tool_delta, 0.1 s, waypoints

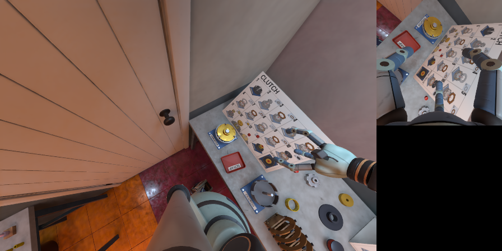R 365 451 90, -33 80 50, 76 -9 64, 105, tips 0 -64 147, 51 29 147, -51 29 147. Base. Camera 718, 0 93 36, 100 0 0

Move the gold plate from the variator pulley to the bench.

R513491538502489486481t500508500i490494500m510494500 B500500500
